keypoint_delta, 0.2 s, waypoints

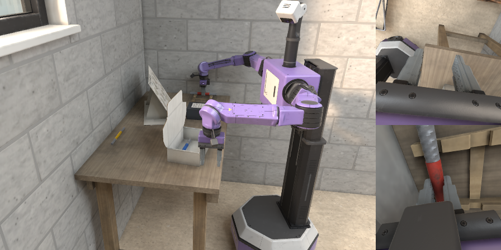R 121 770 2200, 3 98 17, -16 18 -97, 20. L 91 638 1021, 1 100 1, -99 1 16, 52. Base. Camera 801, 0 43 90, 100 0 0

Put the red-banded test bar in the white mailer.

R498458485499504481504497520 L500500500 B500500500
